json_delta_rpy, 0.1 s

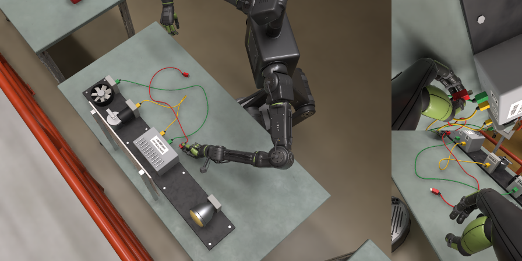R 424 -332 161, -28 14 -95, 45 89 0, 25, tips 15 27 124, 24 66 125, 6 67 125, -10 40 66, -21 39 60. L 486 302 61, 76 -65 -5, 2 -6 100, 8, tips 15 -36 123, 23 -59 124, 6 -59 124, -10 -43 56, -22 -42 51. Base. Camera 478 998 1787, -3 -41 -91, -99 16 -3

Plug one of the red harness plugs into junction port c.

{"left": {"grip": 0.00}}
